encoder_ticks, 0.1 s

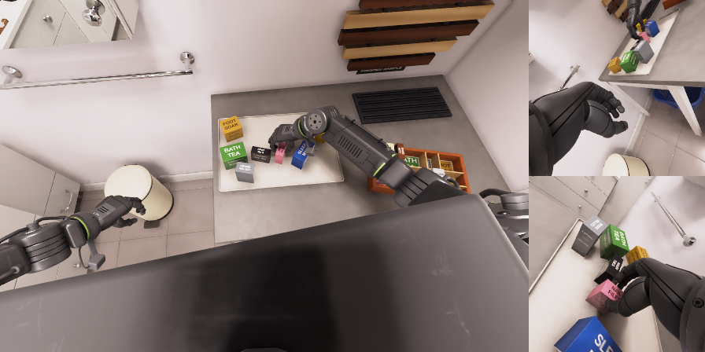R joints 21 32 -38 84 62 -55 -44, 484 -145 65, -1 0 -100, 46 89 0, 23, tips 13 22 104, 20 57 106, 5 57 105, -8 34 53, -18 33 48. L joints 4 88 -58 125 2 -12 57, 323 284 140, 8 -6 -99, -78 61 -10, 12, tips 13 -26 105, 20 -52 105, 6 -51 105, -9 -34 56, -18 -33 50. Torso joints 882. Base. Head -12 66. Camera 111 -11 729, 40 -8 -91, -20 -98 0
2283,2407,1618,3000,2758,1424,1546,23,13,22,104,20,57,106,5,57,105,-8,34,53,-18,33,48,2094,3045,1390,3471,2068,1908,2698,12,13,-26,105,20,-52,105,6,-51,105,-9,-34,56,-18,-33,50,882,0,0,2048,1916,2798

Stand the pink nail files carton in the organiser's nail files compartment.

2286,2416,1621,3023,2756,1410,1564,7,13,32,102,19,50,104,5,52,103,-8,34,52,-17,33,46,2094,3045,1390,3471,2068,1908,2698,12,13,-26,104,20,-52,105,6,-51,104,-9,-34,56,-18,-33,50,882,0,0,2048,1916,2797
